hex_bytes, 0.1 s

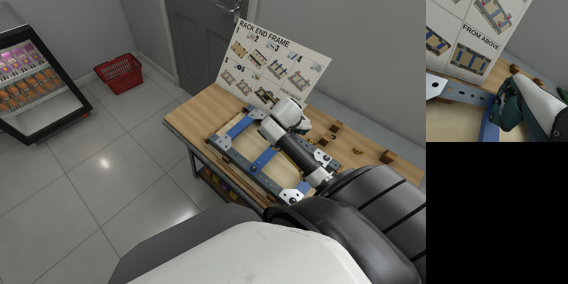R 298 630 445, 0 100 0, 87 0 49, 9, tips 18 30 107, 18 63 108, 7 45 65, -10 41 58, -21 41 52. Base. Head -26 57. Camera 709, 0 84 54, 100 0 0

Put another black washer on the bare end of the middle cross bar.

8027F9811800800800FFF800800800800800800800800800800800800800800800800800800800800
